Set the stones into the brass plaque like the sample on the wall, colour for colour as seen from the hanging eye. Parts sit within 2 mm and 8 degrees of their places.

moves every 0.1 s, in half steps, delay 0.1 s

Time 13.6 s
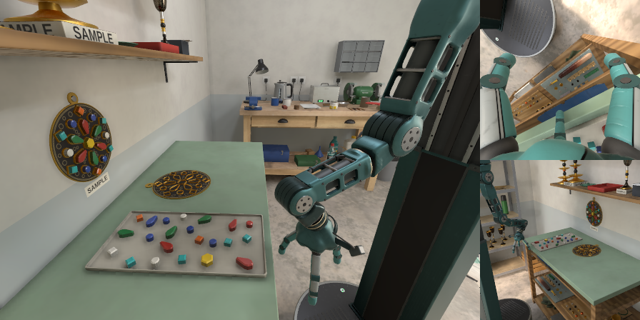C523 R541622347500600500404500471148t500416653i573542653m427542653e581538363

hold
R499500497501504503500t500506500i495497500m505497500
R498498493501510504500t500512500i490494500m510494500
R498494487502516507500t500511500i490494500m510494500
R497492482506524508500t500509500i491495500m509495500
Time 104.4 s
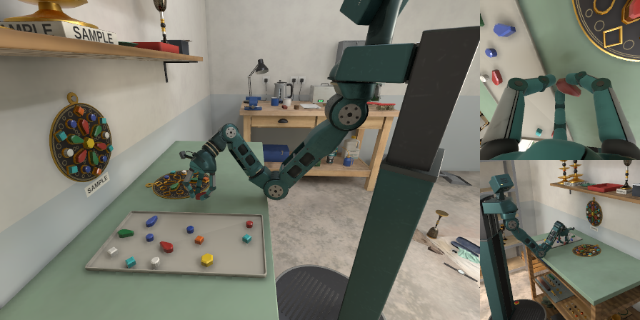C523 R456608414475595482579531553023t500483650i517510652m481511652e530606424

R406500593501542503500
R408500594501540503500
R408502592501540503500
R409502590502540501500
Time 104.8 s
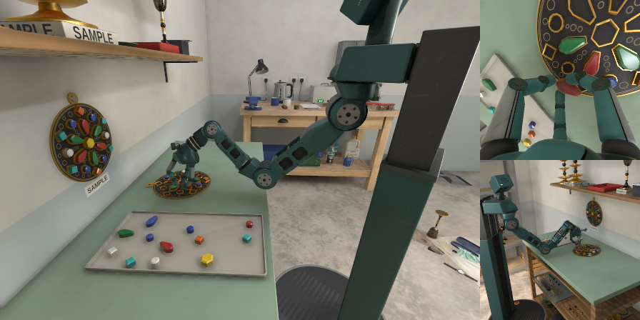C523 R436608434471595490591530527023t500483650i517510652m481511652e521598430

R418500582502536501500
R430500572503532503500
R448504550503524503500
R467508531501516503500
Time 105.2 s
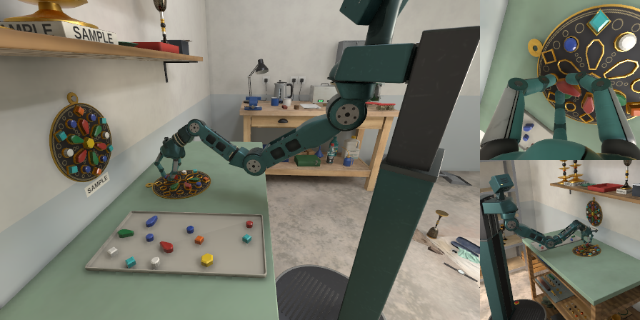C523 R420608451470595498595530504023t500483650i517510652m481511652e512587435

R482512515
R494514504
R499510497
R501506498
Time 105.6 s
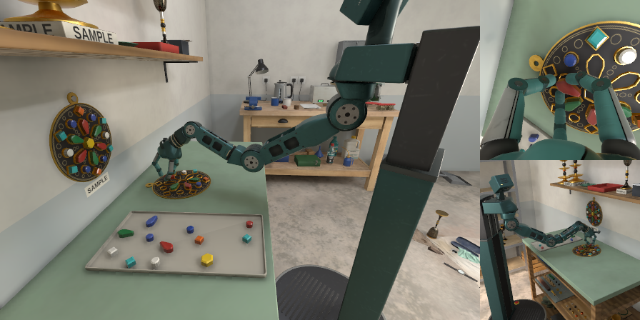C523 R416611454469595499595531499023t500483650i517510652m481511652e510584436

hold
hold
hold
R499506497
R499512497
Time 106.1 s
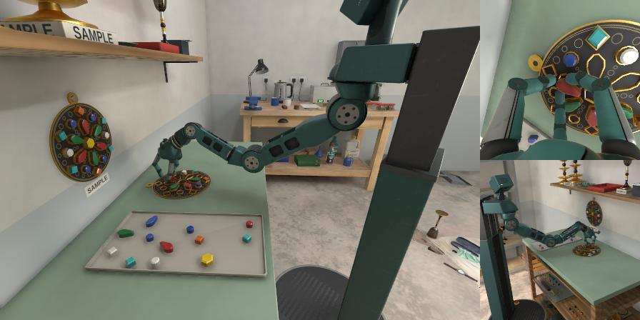C523 R416611454469595500595531500023t500483650i517510652m481511652e510584436

R498518499
R500516500
R500512500
R500508500
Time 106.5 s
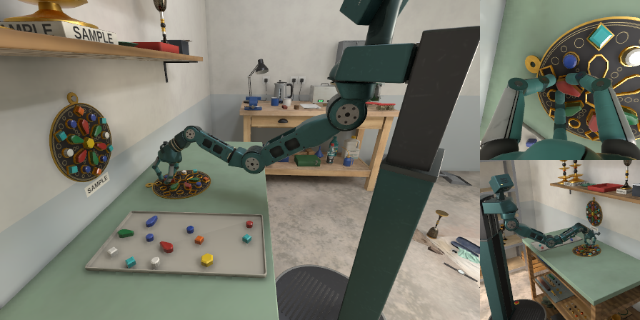C523 R416615454469595500595531500023t500483650i517510652m481511652e511585436

Rt500498501i497498499m503498499
R502504501t500493501i502501500m498501500
Rt500490502i506503501m495503501
Ri506504501
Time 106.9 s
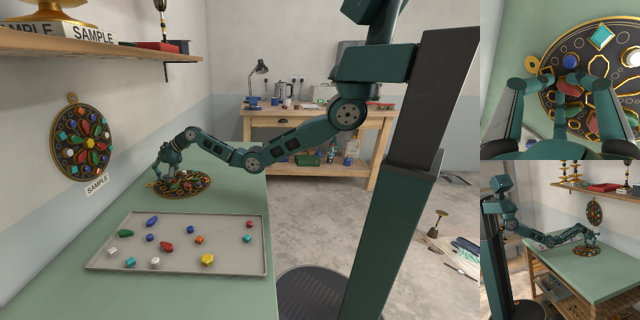C523 R416615454469595500595531500027t500479651i518510651m480512652e511585435

Ri508504502m496502501
Rm499501500
Ri502501500
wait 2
R501486498501498498500i499500500
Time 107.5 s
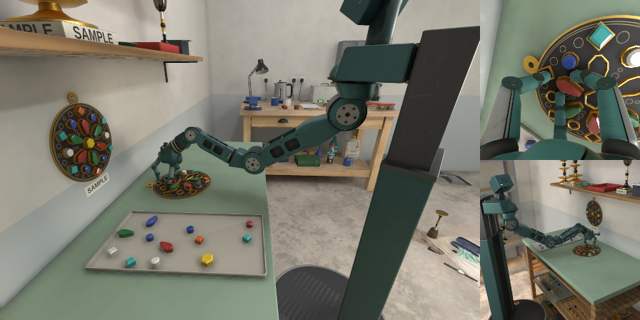C523 R416616454469595500595531500038t500473653i524514653m476514652e511585435

R503474497504492495500t500502500i498499500m502499500
R506470494512478489500t500503499i497498499m503498499
R510476489518462483500t500506498i493496497m507496497
R511478485524442478500t500501500i499499500m501500500
